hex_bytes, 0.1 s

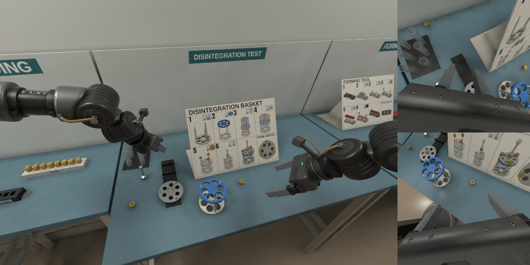R 248 439 337, -52 79 33, 54 0 84, 110. L -159 421 473, 24 82 52, 91 0 -41, 42. Base. Camera 585, 0 59 80, 100 0 0

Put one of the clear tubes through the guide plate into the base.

8008008008008008000008256DB8148008008009F2800800800
